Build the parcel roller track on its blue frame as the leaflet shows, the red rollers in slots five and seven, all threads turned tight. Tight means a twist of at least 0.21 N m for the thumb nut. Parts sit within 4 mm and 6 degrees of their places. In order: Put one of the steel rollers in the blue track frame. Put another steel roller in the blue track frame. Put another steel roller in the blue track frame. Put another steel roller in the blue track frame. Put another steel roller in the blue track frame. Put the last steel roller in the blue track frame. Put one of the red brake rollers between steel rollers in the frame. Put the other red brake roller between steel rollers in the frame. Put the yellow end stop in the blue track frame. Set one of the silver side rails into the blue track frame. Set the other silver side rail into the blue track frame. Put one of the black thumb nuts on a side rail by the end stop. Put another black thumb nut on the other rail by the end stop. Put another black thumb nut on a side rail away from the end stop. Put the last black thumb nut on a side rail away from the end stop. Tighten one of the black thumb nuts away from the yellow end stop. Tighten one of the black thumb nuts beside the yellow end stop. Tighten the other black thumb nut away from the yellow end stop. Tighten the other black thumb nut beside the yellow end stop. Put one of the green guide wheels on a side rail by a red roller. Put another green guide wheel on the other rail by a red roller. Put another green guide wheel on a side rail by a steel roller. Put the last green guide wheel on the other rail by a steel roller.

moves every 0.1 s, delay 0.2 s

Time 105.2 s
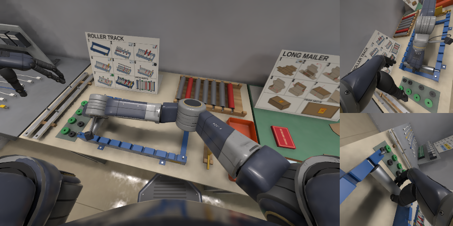C556 R409623326502593536402495518028t513524624i523568626m505568625r490543556l478542551e512581302 L383571325500600500418500443096t515512623i521394624m504394625r487393622l472396602e368562251 E500556

R516467503t501498500i501502500m501502500r500496503l501498505e511485512
R530469507499500500500t502499500i501500499m502499500r500499505l500499504e525492515
R542481511498500501500t501501500i501499499r500499504l501498504
R550493512m501499500r500501505l500499504
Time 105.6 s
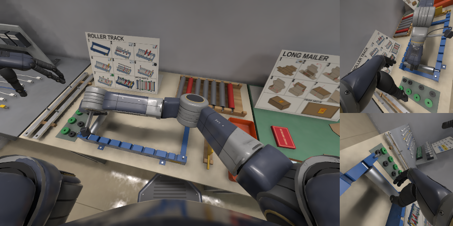C556 R412613327502593536402495518036t513521624i522572626m505573625r490542557l478541552e515577305 L383571325500600500418500443096t515512623i521394624m504394625r487393622l472396602e369562251 E500556

R553500513498500500500r500499505l501499504
R553500513498500500500l500500503e547512505
R553500513498500501500r500500502e548512501
R553501512498500501500r500500501l500500501e547511497
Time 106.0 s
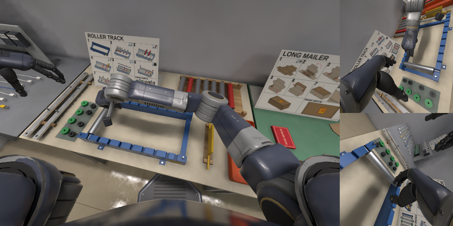C556 R432608332500594534402494518034t514522624i523571625m506571625r490541563l479539558e533581310 L383571325500600500418500443096t515512623i521394624m504394625r487393622l472396602e368562251 E500556

R553500513498500500500t501501500r500500501
R553500513498500500500
R553500513498501500500
R553500513498501501500e540507486
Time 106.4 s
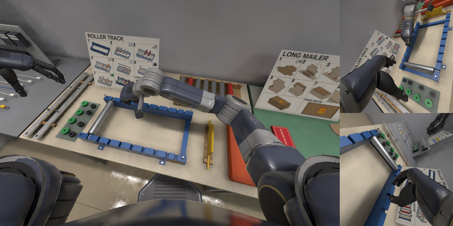C556 R455609338499595532402493518034t515522624i523571625m506571625r490540566l479539559e554586309 L383571325500600500418500443096t515512623i521394624m504394625r487393622l472396602e368562251 E500556

R553500513498500501500
R552500513498500500500
R552500513498500500500
R552499513498500501500
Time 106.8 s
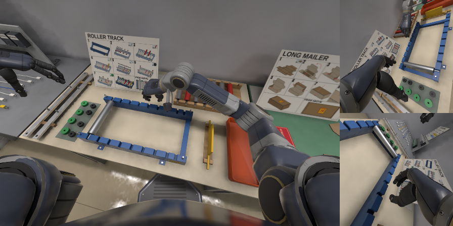C556 R478609344498596529402492519033t515523624i523571625m506571625r490540566l479539560e572591302 L383571325500600500418500443096t515512623i521394624m504394625r487393622l472396602e368562251 E500556

R552499513498500501500e527502481
R553500513498500500500e524499483
R553500513498500500500e520500484
R552500513498500501500e517500485
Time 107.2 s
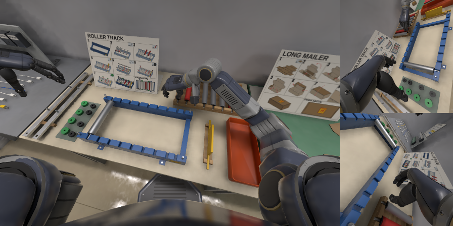C556 R500609350496596527402491519033t515523624i523571625m506571625r490540566l479539560e585593293 L383571325500600500418500443096t515512623i521394624m504394625r487393622l472396602e368562251 E500556

R552499513498500501500e515498487
R552499513498500500500e513496489
R552500513498500500500e512494492
R552500513498500501500e511493494
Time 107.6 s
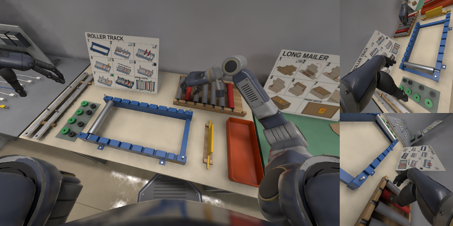C556 R523609356495597524402490519033t515523624i523571625m506571625r490540566l479539560e593593286 L382571325500600500418500443096t515512623i521394624m504394625r487393622l472396602e368562251 E500556

R552500512498501501500e509492496
R552499513498501501500e508489499
R552500513e507487503
R551502512499500500500e506486505
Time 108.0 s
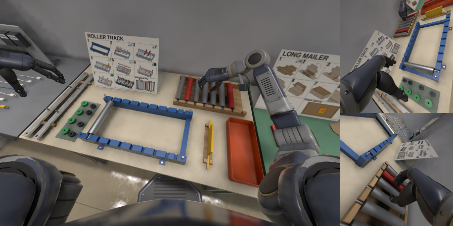C556 R546609362494598521403489520033t515523624i523571625m506571625r490540566l479539560e598591282 L382571325500600500418500443096t515512623i521394624m504394625r487393622l472396602e368562251 E500556

R544511511498500500500
R535520509
R521524504
R508522501500500500500
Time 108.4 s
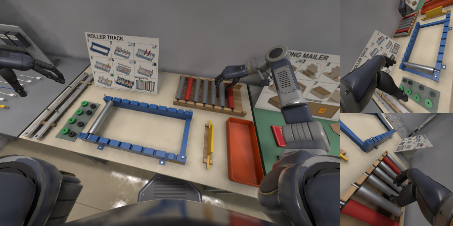C556 R568611367492598518403489520033t515523624i523571625m506571625r490540566l479539560e601585283 L382571325500600500418500443096t515512623i521394624m504394625r487393622l472396602e368562251 E500556

R502513499
hold
R500499499
hold
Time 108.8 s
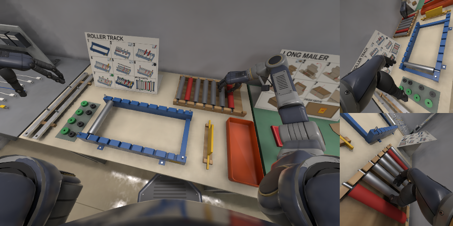C556 R573620369492598518403488520033t515523624i523571625m506571625r490540566l479539560e599587284 L382571325500600500418500443096t515512623i521394624m504394625r487393622l472396602e368562251 E500556

hold
hold
R499500499
hold
hold
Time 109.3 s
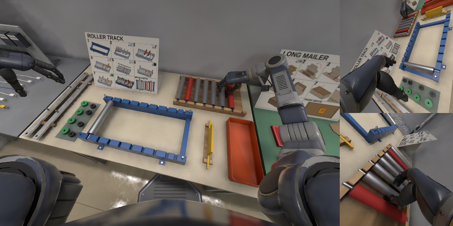C556 R573620369492598518403489520033t515523624i523571625m506571625r490540566l479539560e599587284 L382571325500600500418500443096t515512623i521394624m504394625r487393622l472396602e368562251 E500556

hold
R500508499t500503500i500499500m500498500
R499517500500501500500t500509498i500496499m500496498r500500498l500500499
R499519500t500503500i500499500m500498500r499500500l501500500
R500515499t500499500i500499500r500500501
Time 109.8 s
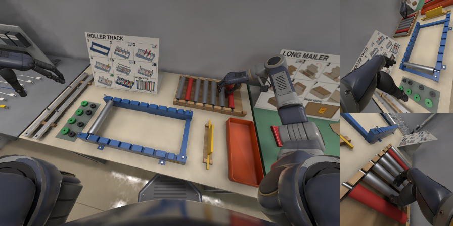C556 R573621369492598518403489520032t515523624i523571625m506571625r490540566l479539560e599588283 L382571325500600500418500443096t515512623i521394624m504394625r487393622l472396602e368562251 E500556

R500508499t500496501m500501501r500500501l500500501
R500503499t500498500m500501500
hold
Rt500499500
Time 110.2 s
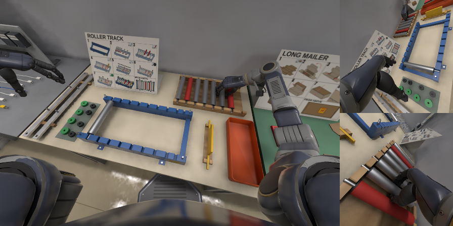C556 R573628369492598518403489521029t515525624i523570625m506569625r490540566l479539560e598591283 L382571325500600500418500443096t515512623i521394624m504394625r487393622l472396602e368562251 E500556

hold
Ri500497500m500497500
Ri500496500m500496500
R501502499t500501500i500501500m500501500
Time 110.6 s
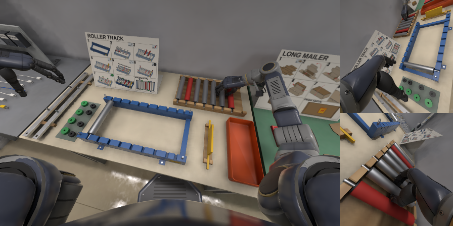C556 R573628369493598518403489521029t515524624i523569625m506569625r490540566l478539560e598591283 L382571325500600500418500443096t515512623i521394624m504394625r487393622l472396602e368562251 E500556

Rt501517496i499494498m500495498r500500499l501500498
Rt503532489i499487496m499488495r500500497l501500497
Rt505542481i498480493m499481492
Rt505540482i498480493r500500497l501500497
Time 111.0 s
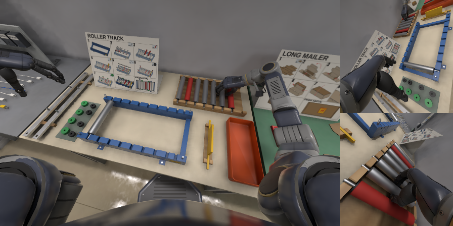C556 R573628369493598518403489521027t515526624i523568625m506568625r490540566l479539559e598591283 L383571325500600500418500443096t515512623i521394624m504394625r487393622l472396602e368562251 E500556

Ri497479493m499479491r500500497
Rl501500498
Rm499480491r500500497l500500498
R500499499
